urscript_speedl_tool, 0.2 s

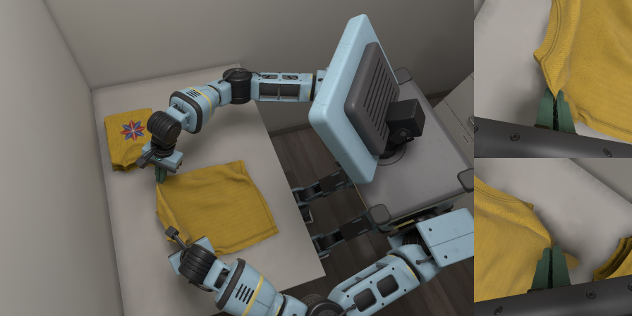R -163 931 385, -13 93 -33, -93 0 37, 2. L -67 950 172, -20 93 32, 85 0 52, 3. Base. Camera 1053, 7 89 45, 100 -8 0

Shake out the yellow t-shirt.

speedl(in_tool([0.004, 0.023, 0.026, -0.05, -0.03, 0.08]), a=5) # right
rq_move(255) # right
speedl(in_tool([-0.002, -0.020, 0.021, 0.00, 0.00, 0.00]), a=5) # left
rq_move(243) # left
set_base([0.000, 0.000, 0.00])
